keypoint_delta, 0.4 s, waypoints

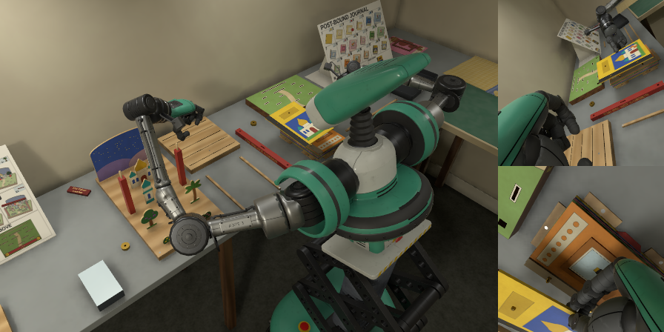R 233 889 1225, -75 10 -65, 8 99 6, 0, tips 15 41 124, 24 51 126, 7 53 125, -10 43 56, -22 41 51. L -166 729 931, 15 97 21, -56 26 -79, 17, tips 17 -24 106, 17 -69 108, 7 -43 74, -10 -40 66, -21 -39 59. Base. Camera 992, 0 68 73, 100 0 0

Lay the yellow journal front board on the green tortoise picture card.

R499500500t507536479i493479490m498483490r500500500l501499501 L498501500501499499501499499t500500500i500500500m500500499r500500500l500500499 B493440500
